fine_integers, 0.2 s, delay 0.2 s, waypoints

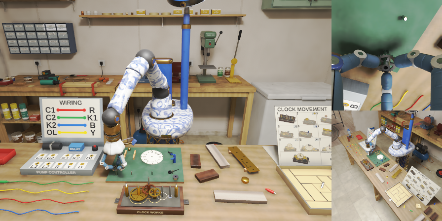R 534 -183 50, 0 -1 -100, 99 -11 0, 26, tips 0 -21 132, 18 11 132, -18 10 133. Base. Camera 1315 72 651, -93 -3 -38, -3 100 0
53420,-18264,4990,23317,20947,-57,2556,0,-2072,13228,1811,1062,13244,-1782,1040,13268,0,0,0

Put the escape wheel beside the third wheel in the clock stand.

53410,-18275,5018,23244,21009,49,1426,0,-1472,13228,1411,762,13244,-1245,708,13273,-40,52,3
